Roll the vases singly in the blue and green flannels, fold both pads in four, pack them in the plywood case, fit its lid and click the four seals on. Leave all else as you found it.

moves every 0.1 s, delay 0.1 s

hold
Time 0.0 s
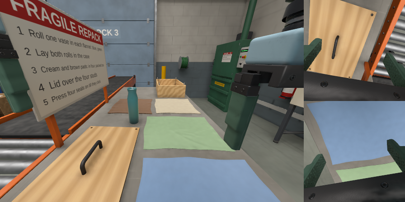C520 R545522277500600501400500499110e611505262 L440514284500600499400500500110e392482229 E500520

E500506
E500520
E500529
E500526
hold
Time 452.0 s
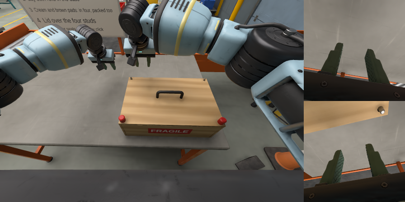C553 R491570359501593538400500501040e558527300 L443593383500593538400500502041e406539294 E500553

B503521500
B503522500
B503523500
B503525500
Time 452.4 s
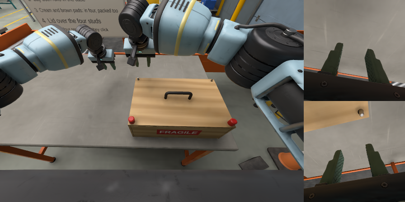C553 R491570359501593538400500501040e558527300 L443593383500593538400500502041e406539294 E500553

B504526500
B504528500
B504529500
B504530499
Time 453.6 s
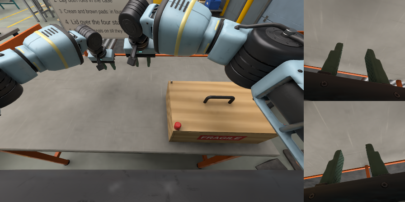C553 R491570359501593538400500501040e558527301 L443593383500593538400500502041e406539294 E500553

B505538500
B505539500
B505539500
B505539500
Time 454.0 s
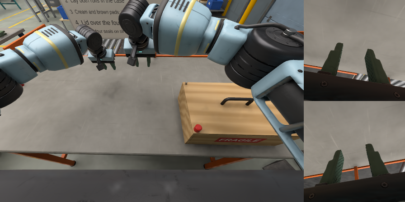C553 R491570359501593538400500501040e558527301 L443593383500593538400500502041e406539294 E500553

B505540500
B506540499
B506541499
B506541500
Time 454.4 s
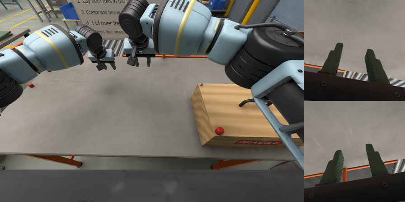C553 R491570359501593538400500501040e558527301 L443593383501593538400500502041e406539294 E500553

B505540500
B505540500
B505540500
B506540500
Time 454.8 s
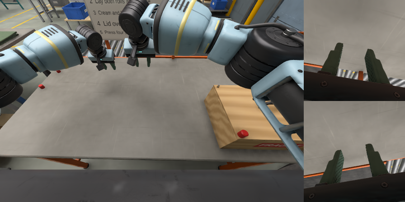C553 R491570359501593538400500501040e558527301 L443593383501593538400500502041e406539294 E500553

B506539500
B505539500
B505539500
B505538500
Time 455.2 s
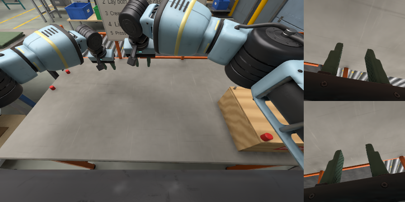C553 R491570359501593538400500501040e558527300 L443593383501593538400500502041e406539294 E500553

B505538500
B505537500
B505537499
B505535499
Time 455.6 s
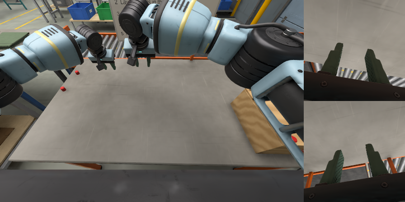C553 R491570359501593538400500501040e558527301 L443593383501593538400500502041e406539294 E500553

B505535500
B505534500
B504533500
B504532500
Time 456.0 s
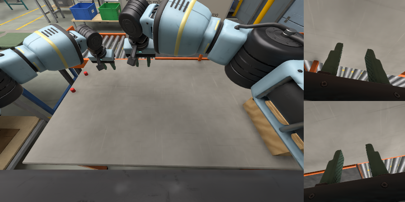C553 R491570359501593538400500501040e558527301 L443593383501593538400500502041e406539294 E500553

B504531500
B504530500
B504528500
B504527500
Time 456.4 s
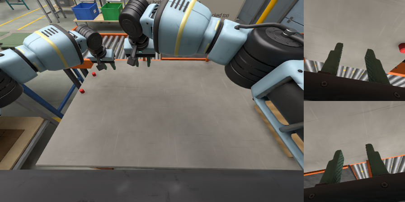C553 R491570359501593538400500501040e558527301 L443593383501593538400500502041e406539294 E500553

B504526500
B503525500
B503523500
B503521500
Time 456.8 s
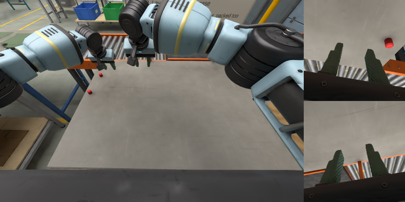C553 R491570359501593538400500501040e558527300 L443593383501593538400500502041e406539294 E500553

B503520500
B502519500
B502517500
B502515500
